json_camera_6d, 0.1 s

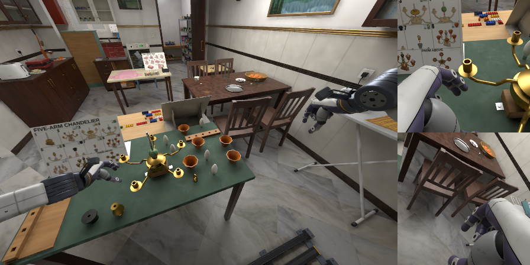R 417 -29 504, 1 71 71, 17 -70 70, 26, tips 15 18 124, 15 76 125, 7 43 74, -10 40 66, -21 39 59. L -375 189 608, 43 46 77, 59 50 -63, 66, tips 15 -7 124, 24 -87 125, 7 -87 125, -10 -41 65, -22 -39 59. Base. Head 0 40. Camera 1478, 0 -77 -64
{"right": {"position": [0.417, -0.029, 0.504], "rotation": [-0.986, -0.106, 0.127, 0.165, -0.698, 0.697], "gripper": 0.026, "thumb": [0.015, 0.018, 0.124], "index": [0.015, 0.076, 0.125], "middle": [0.007, 0.043, 0.074], "ring": [-0.010, 0.040, 0.066], "little": [-0.021, 0.039, 0.059]}, "left": {"position": [-0.375, 0.189, 0.608], "rotation": [0.680, -0.731, 0.054, 0.591, 0.503, -0.630], "gripper": 0.066, "thumb": [0.015, -0.007, 0.124], "index": [0.024, -0.087, 0.125], "middle": [0.007, -0.087, 0.125], "ring": [-0.010, -0.041, 0.065], "little": [-0.022, -0.039, 0.059]}, "base": [0.000, 0.000, 0.000], "head": [-0.002, 0.693]}

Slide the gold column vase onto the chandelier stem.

{"right": {"position": [0.417, -0.030, 0.504], "rotation": [-0.986, -0.106, 0.128, 0.165, -0.698, 0.697], "gripper": 0.027, "thumb": [0.015, 0.018, 0.124], "index": [0.015, 0.076, 0.126], "middle": [0.007, 0.043, 0.074], "ring": [-0.010, 0.041, 0.066], "little": [-0.022, 0.039, 0.060]}, "left": {"position": [-0.392, 0.242, 0.586], "rotation": [0.746, -0.666, -0.005, 0.489, 0.553, -0.675], "gripper": 0.066, "thumb": [0.015, -0.006, 0.124], "index": [0.024, -0.087, 0.125], "middle": [0.007, -0.087, 0.125], "ring": [-0.010, -0.041, 0.065], "little": [-0.022, -0.039, 0.059]}, "base": [0.000, 0.000, 0.000], "head": [-0.002, 0.693]}
